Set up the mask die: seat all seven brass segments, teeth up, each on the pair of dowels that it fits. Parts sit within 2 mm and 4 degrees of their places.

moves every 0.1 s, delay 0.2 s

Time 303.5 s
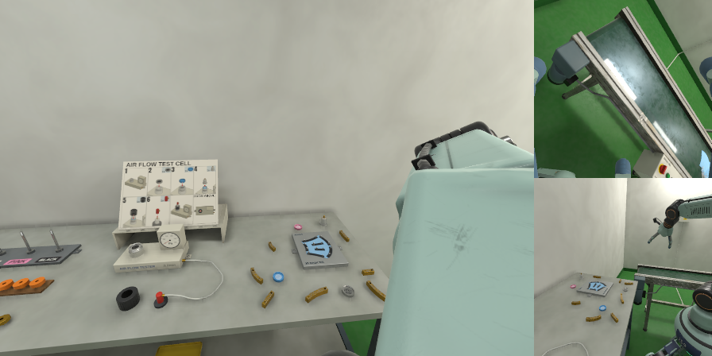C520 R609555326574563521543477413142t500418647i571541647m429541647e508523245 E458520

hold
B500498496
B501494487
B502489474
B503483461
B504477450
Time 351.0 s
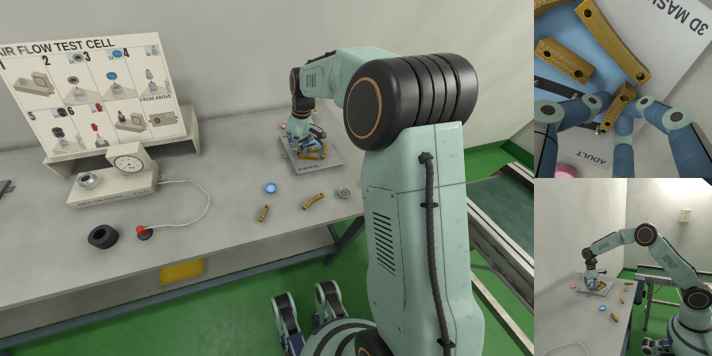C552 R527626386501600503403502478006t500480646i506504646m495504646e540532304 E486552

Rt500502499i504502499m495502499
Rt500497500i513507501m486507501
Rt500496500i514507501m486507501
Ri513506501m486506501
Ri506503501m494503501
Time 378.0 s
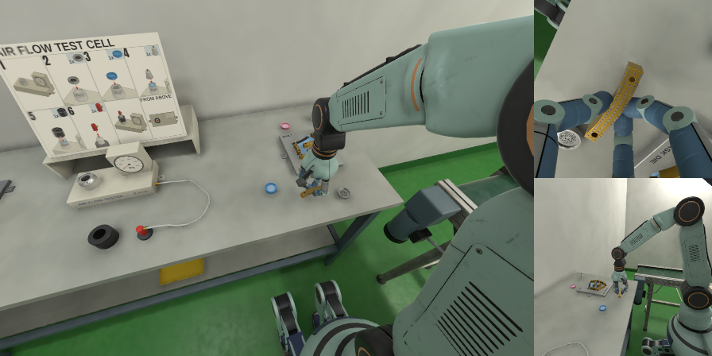C552 R534620338500600500474500596006t500481646i506504645m494504646e545509267 E486552

R501490530500541500500
R500494530501541500500
R500498529501540500500
R500500529501541500500
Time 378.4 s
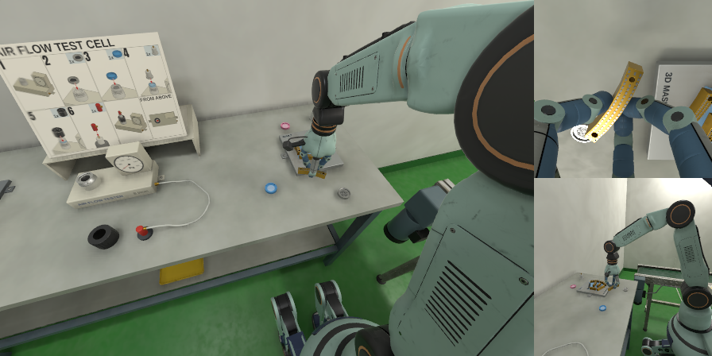C552 R535613351500600500534500594006t500481646i506504645m494504646e545511273 E486552

R500500529500541500500
R500499529500541500500
R500500529501541500500
R500500529501541499500
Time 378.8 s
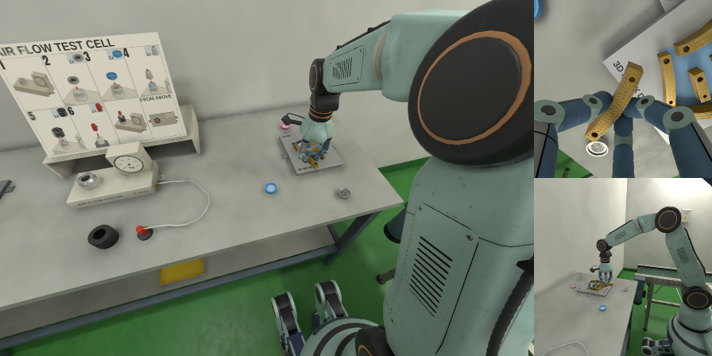C552 R535613364500600499582501557006t500481646i506504645m494504646e544516283 E486552

R500500529501540499500
R500500530501540500500
R500500531501541500500
R500500532501541500500
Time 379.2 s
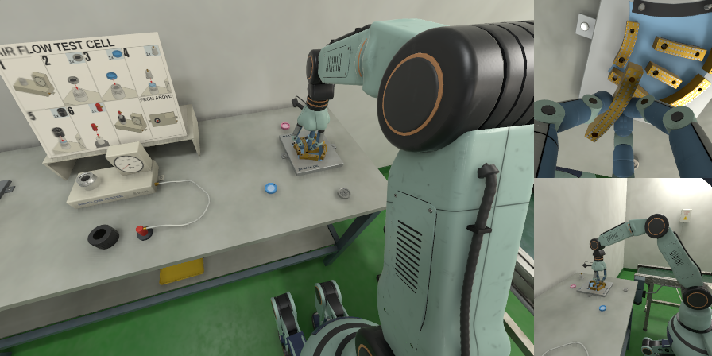C552 R535613379500600500600500490006t500481646i506504645m494504646e543525296 E486552

R500501533501540500500
R501506531500538500500
R501512528500534500500
R500516519501525500500
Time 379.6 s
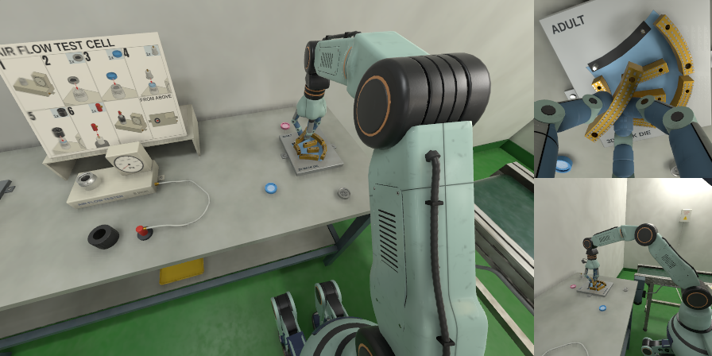C552 R535614391500600500580500441006t500481646i506504645m494504646e543532305 E486552

R500516510501516500500
R500509503501507500500
hold
hold
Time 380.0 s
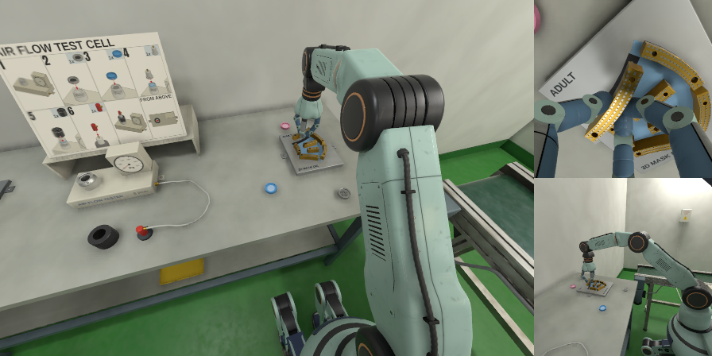C552 R536620398500600500556500417006t500481646i506504645m494504646e543542313 E486552

R500499500500500500500
hold
R500502500501500501500
R501504499503500502500
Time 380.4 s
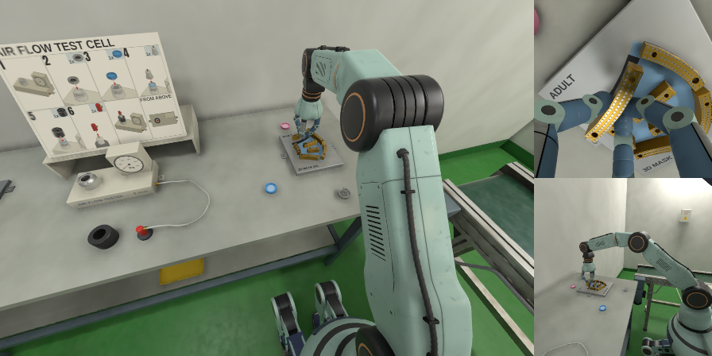C552 R536620398500600500556500417006t500481646i506504645m494504646e543542313 E486552

R502505499503499502500
R501504499502499501500
R500504500
R499504500
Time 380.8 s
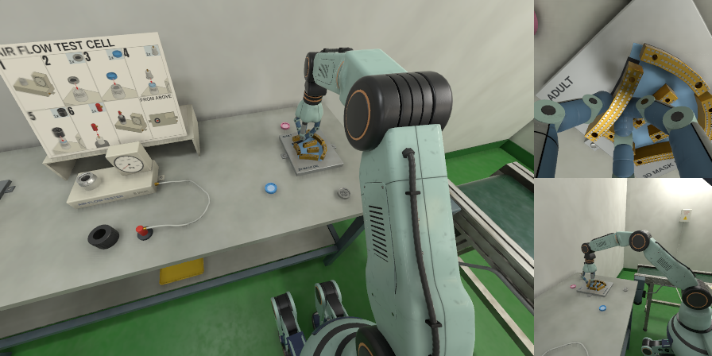C552 R536622398498600504557504418006t500481646i506504645m494504646e544540312 E486552

R500504500
R500505500
R500505500
R500505500
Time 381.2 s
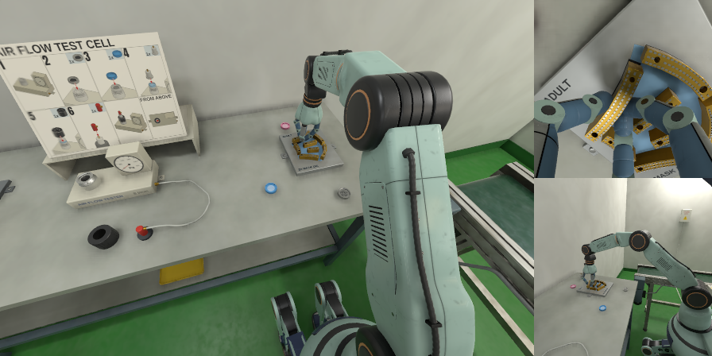C552 R536624398498600504557505418006t500481646i506504645m494504646e544540312 E486552

R500504499
hold
hold
hold
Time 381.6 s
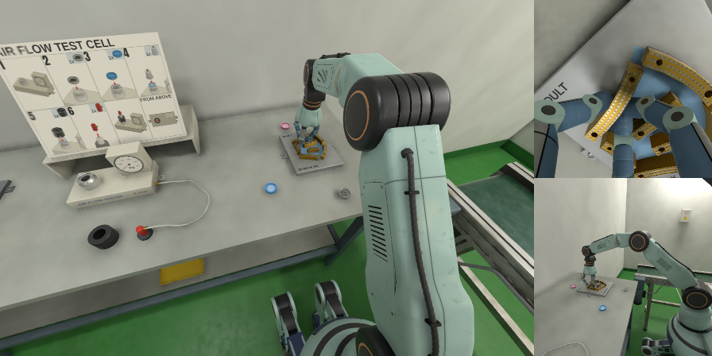C552 R536626398498600504557505418006t500481646i506504645m495503646e544541312 E486552

Rt500507497i492495495m508495495
R500500500t500501500i499500500m501500500
Rt500498500i502501500m498501500
Rt500496500i503502500m496502500
Rt500494500i509505500m489506500
Ri509505501m486508501
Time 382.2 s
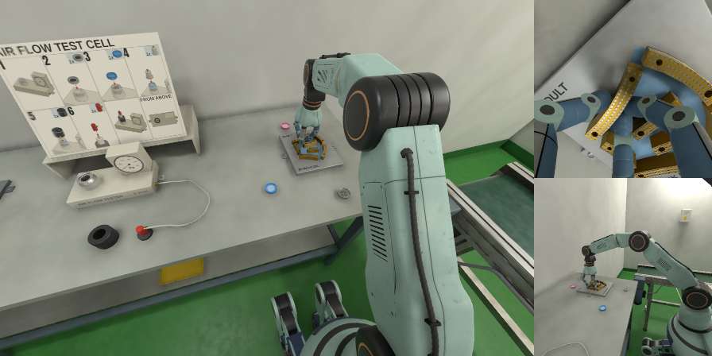C552 R536626398498600504557505418009t500478647i508505646m494504646e544541312 E486552

Rt500501500i508504501m486509501
Rt500505500m490507501
Ri504501500
R500500501i503501500
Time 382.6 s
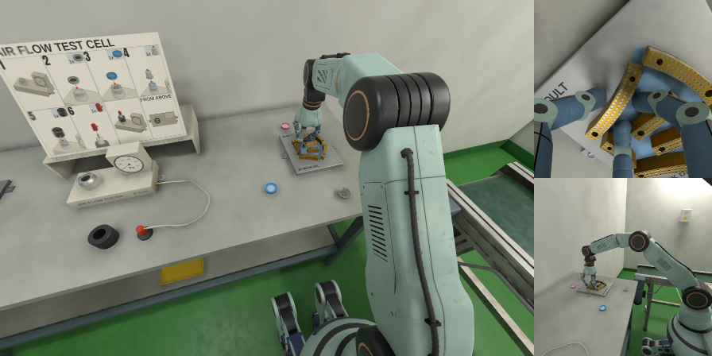C552 R536626398498600504557505418028t500475647i516510646m480511646e544541312 E486552

Ri501501500
R499500500m499501500
R499500500m500500501
R499499501m501499501
R500494501t500487500i512506500m489506500
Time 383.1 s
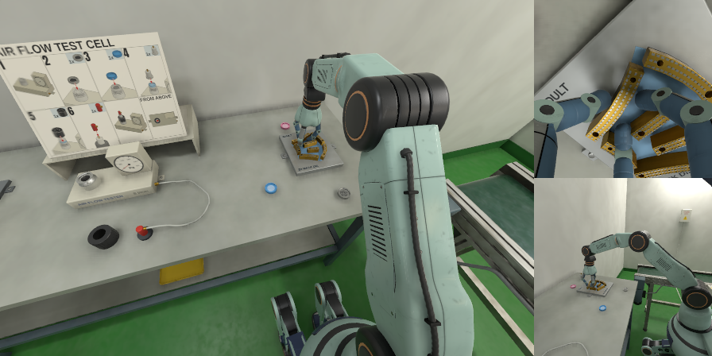C552 R536626398497600504557505418030t500479647i518511646m478514646e544541312 E486552

R500485500501500501500t500483500i514508500m486507499
R503472496504500505500m490505500
R508462489509500511500m496502500
R515460481513500516500
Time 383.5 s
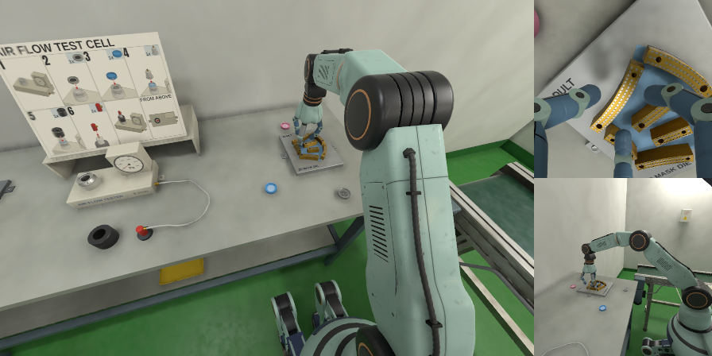C552 R536622398496600505557507418054t500466647i529516647m468518646e544540311 E486552

R520467474514500519500m501500500
R524475468515500520500
R525483465515500519500
R527490463515500519500
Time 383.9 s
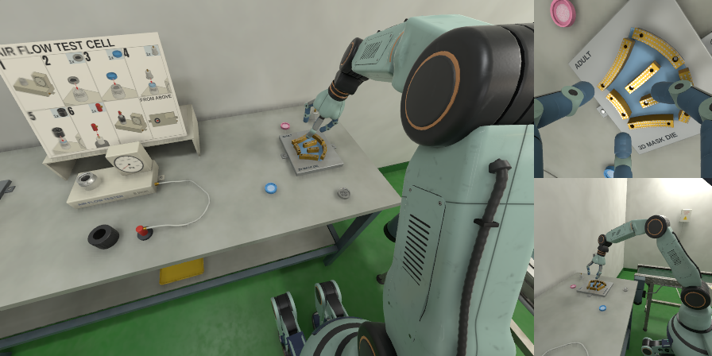C552 R542606390472593525551536422060t500462647i532519646m467519647e550523295 E486552

R528497462514500519500
R526499466512500515500
R519500474508500510500
R511500484504499505500
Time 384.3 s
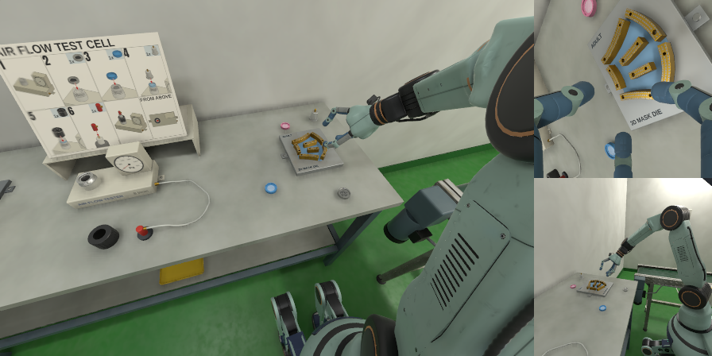C552 R554602373449574544536565434060t500462647i532519646m467519647e554513278 E486552

R504500494501499502500
hold
hold
hold
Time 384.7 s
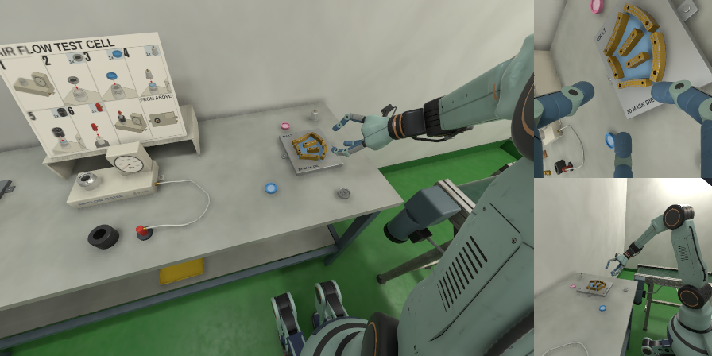C552 R558601368444567548532571438060t500462647i532519646m467519647e556512275 E486552

hold
hold
hold
hold
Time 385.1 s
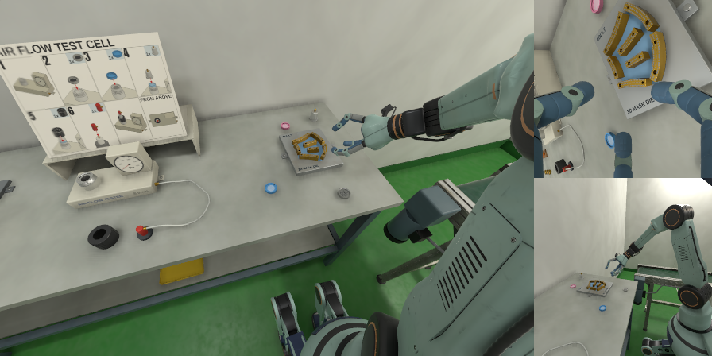C552 R558601368444567548532571438060t500462647i532519646m467519647e556512275 E486552

hold
hold
hold
hold
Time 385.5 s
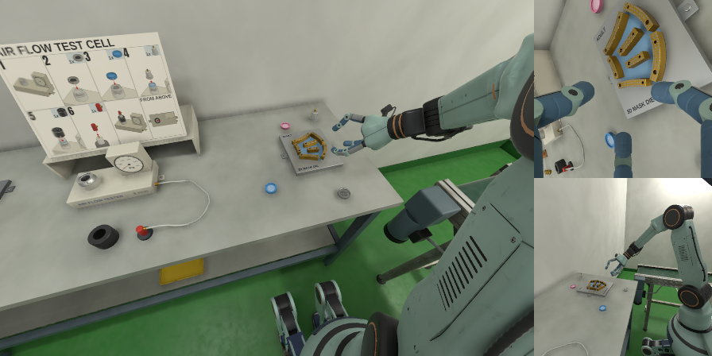C552 R558601368444567548532571438060t500462647i532519646m467519647e556512275 E486552

done
